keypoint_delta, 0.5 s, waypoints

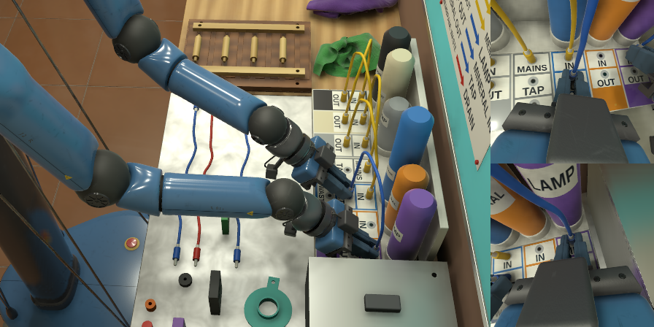R 223 1055 598, 76 64 -10, -12 0 -99, 12. L 190 1055 740, 72 65 -24, -31 0 -95, 12. Base. Camera 1111, -1 79 61, 100 2 0

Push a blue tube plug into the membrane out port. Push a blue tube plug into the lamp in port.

R500500500501499510498498486 L500501500496499489503499512 B500500500
